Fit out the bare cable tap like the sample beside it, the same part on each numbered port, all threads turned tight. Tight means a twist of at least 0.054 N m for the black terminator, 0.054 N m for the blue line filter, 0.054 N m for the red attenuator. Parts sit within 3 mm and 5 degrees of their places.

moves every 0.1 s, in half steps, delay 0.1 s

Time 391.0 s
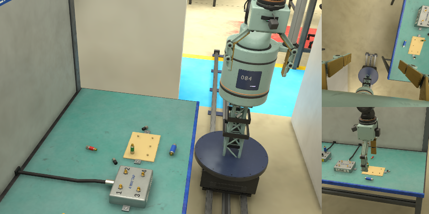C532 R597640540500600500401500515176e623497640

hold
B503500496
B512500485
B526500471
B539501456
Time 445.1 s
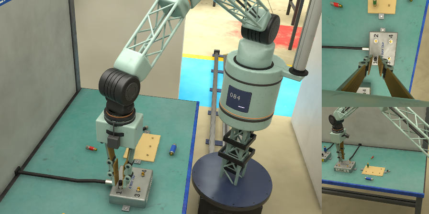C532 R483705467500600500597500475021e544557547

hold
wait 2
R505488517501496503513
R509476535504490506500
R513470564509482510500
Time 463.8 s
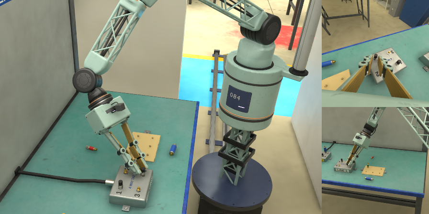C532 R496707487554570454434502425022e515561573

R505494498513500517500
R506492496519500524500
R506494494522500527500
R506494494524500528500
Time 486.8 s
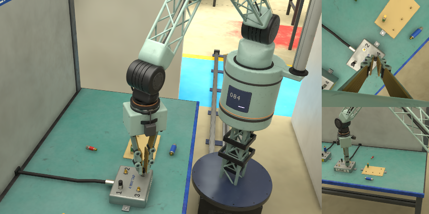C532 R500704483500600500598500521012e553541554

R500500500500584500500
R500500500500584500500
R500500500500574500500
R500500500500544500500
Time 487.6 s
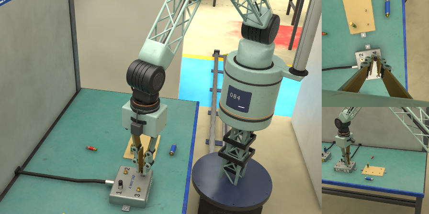C532 R500704483500600500591500458012e553541554

R500500500500442500500
R500500500500426500500
R500500500500416500500
R500500500500416500500
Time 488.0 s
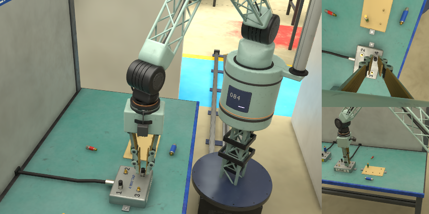C532 R500704483500600500600500509020e553541554

R500500500500416500500
R500500500500416500500
R500500500500416500500
R500500500500416500500
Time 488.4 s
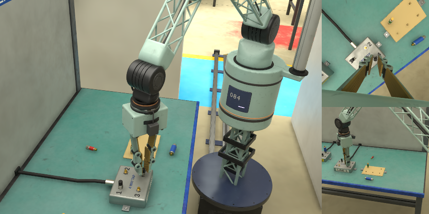C532 R500704483500600500577500564020e553541554

R500500500500416500500
R500500500500416500500
R500500500500416500500
R500500500500416500500
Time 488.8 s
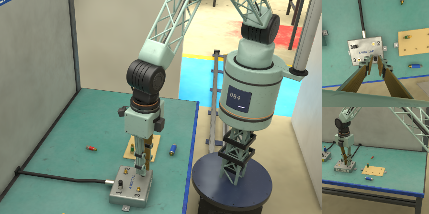C532 R500704483500600500526500596020e553541554

R500500500500416500500
R500500500500416500500
R500500500500416500500
R500500500500416500500
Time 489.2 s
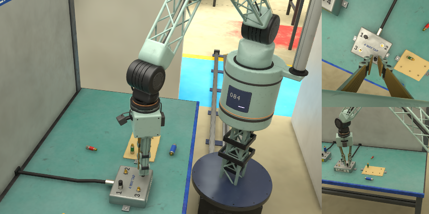C532 R500704483500600500466500594020e552541554

R500500500500416500500
R500500500500416500500
R500500500500416500500
R500500500500416500500
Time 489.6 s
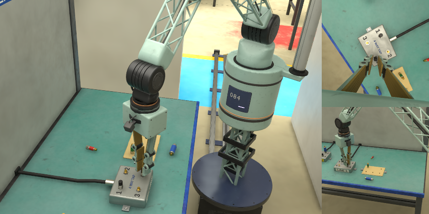C532 R500704483500600500418500558020e552541554

R500500500500416500500
R500500500500416500500
R500500500500416500500
R500500500500416500500
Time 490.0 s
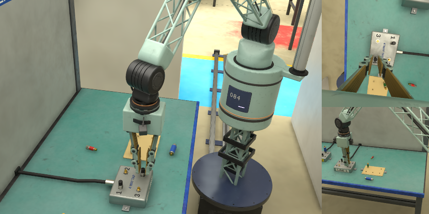C532 R500704483500600500400500501020e552541554

R500500500500416500500
R500500500499416502500
R500500500499416502500
R500500500500416500500
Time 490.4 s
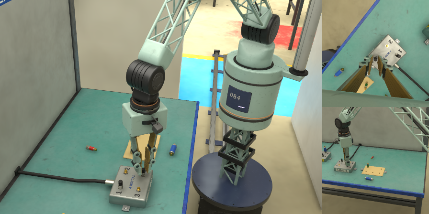C532 R500704483500600500418500443020e553541554

R500500500500416500500
R500500500500416500500
R500498500500416500500
R500500500500416500500
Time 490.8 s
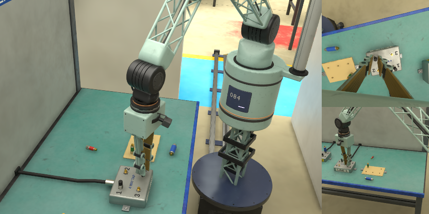C532 R500704483500600500465500406020e553541554

R500502500500416500500
R500500500500416500500
R500500500500416500500
R500500500500416500500
